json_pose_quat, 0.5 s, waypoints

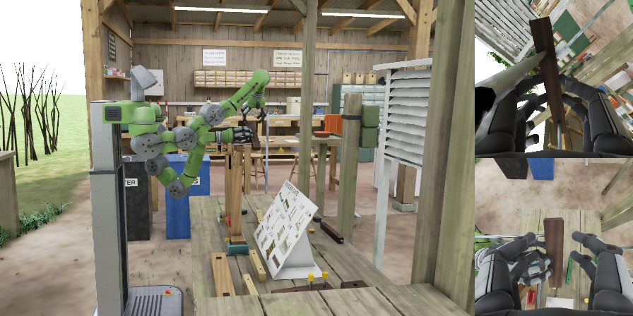R 599 125 1215, -6 56 -82, 100 9 -1, 56, tips 19 -36 146, 18 36 147, -18 36 147, -18 -36 147. L 583 98 1127, 100 6 2, -3 73 -68, 17, tips 19 12 146, 18 -21 146, -18 -14 146, -18 19 145. Base. Camera 252 -1837 1364, 13 97 -18, 99 -13 1
{"right": {"position": [0.599, 0.125, 1.215], "rotation": [0.224, -0.646, -0.703, -0.196], "gripper": 0.056, "thumb": [0.019, -0.036, 0.146], "index": [0.018, 0.036, 0.147], "middle": [-0.018, 0.036, 0.147], "ring": [-0.018, -0.036, 0.147]}, "left": {"position": [0.583, 0.098, 1.127], "rotation": [0.672, -0.276, 0.643, -0.244], "gripper": 0.017, "thumb": [0.019, 0.012, 0.146], "index": [0.018, -0.021, 0.146], "middle": [-0.018, -0.014, 0.146], "ring": [-0.018, 0.019, 0.145]}, "base": [0.000, 0.000, 0.000]}

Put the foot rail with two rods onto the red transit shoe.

{"right": {"position": [0.601, 0.120, 1.224], "rotation": [0.223, -0.646, -0.703, -0.196], "gripper": 0.057, "thumb": [0.018, -0.036, 0.146], "index": [0.018, 0.037, 0.147]}, "left": {"position": [0.556, 0.192, 1.019], "rotation": [0.490, -0.463, 0.713, -0.195], "gripper": 0.003, "thumb": [0.018, -0.020, 0.125], "index": [0.018, 0.024, 0.117], "middle": [-0.018, 0.031, 0.114], "ring": [-0.018, -0.024, 0.118]}}
